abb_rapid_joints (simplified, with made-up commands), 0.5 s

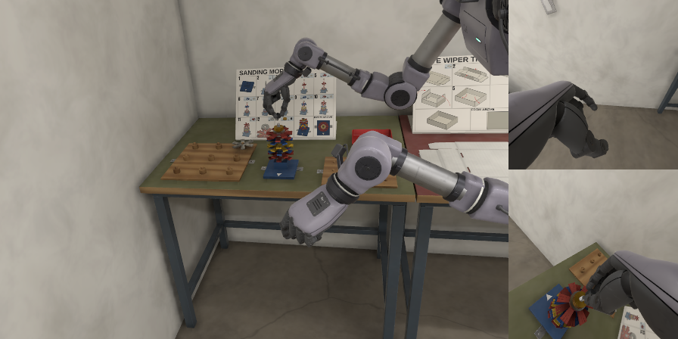R joints 22 10 99 18 -85 -12, 577 -300 997, -1 0 -100, 96 26 -1, 8, tips 15 36 124, 21 58 126, 5 60 125, -12 43 56, -28 40 51. L joints -12 10 126 4 -76 45, 422 294 960, 14 -33 -93, -85 -52 6, 36, tips 15 -11 124, 24 -82 126, 5 -43 74, -11 -40 66, -27 -38 59. Torso joints 553. Base. Camera 321 984 1494, 24 -85 -47, -97 -22 -10
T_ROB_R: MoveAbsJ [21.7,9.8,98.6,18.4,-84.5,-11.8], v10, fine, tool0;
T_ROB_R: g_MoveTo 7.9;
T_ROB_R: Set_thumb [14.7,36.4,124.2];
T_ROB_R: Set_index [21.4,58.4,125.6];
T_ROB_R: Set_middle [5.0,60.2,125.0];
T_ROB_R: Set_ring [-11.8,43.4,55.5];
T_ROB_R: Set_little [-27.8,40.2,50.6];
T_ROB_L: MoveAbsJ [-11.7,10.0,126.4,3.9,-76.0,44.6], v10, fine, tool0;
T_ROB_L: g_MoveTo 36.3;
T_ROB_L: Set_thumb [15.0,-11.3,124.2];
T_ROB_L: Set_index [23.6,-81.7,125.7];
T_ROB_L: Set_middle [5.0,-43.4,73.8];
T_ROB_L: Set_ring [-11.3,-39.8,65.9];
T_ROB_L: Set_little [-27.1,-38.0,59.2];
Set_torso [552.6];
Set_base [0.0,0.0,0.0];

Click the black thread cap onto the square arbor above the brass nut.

T_ROB_R: MoveAbsJ [21.6,9.6,96.7,18.2,-82.3,-12.5], v30, fine, tool0;
T_ROB_R: g_MoveTo 0.0;
T_ROB_R: Set_thumb [17.7,58.3,115.2];
T_ROB_R: Set_index [20.4,45.7,120.7];
T_ROB_R: Set_middle [5.0,49.1,119.9];
T_ROB_R: Set_ring [-11.6,43.5,55.6];
T_ROB_R: Set_little [-27.5,39.9,51.0];
T_ROB_L: MoveAbsJ [-11.7,10.1,126.4,4.0,-76.0,44.6], v10, fine, tool0;
T_ROB_L: g_MoveTo 36.5;
T_ROB_L: Set_thumb [14.7,-10.7,124.2];
T_ROB_L: Set_index [23.4,-82.1,125.7];
T_ROB_L: Set_middle [5.0,-44.1,73.2];
T_ROB_L: Set_ring [-11.3,-39.8,66.0];
T_ROB_L: Set_little [-27.4,-37.9,59.3];
Set_base [0.1,0.0,0.0];
